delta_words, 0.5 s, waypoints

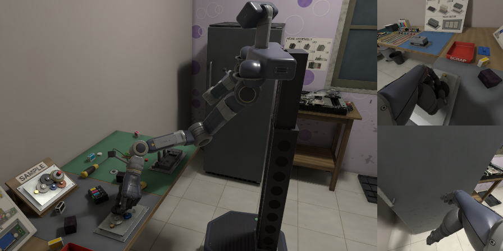R 321 597 2013, -33 84 42, 79 0 61, 96, tips 15 -12 123, 21 106 124, 4 106 125, -13 107 122, -28 104 102. L -262 689 786, -46 87 -19, -37 0 93, 6, tips 19 -32 106, 18 -61 109, 7 -44 68, -10 -41 61, -22 -41 55. Base. Camera 733, 0 40 92, 100 -1 0

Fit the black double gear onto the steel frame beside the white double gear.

R right 0t500500500 L right 1 down 8 away 1 tipaway 0 close 4t500498499i500504498m500500499r500500500l500500500 B500500500
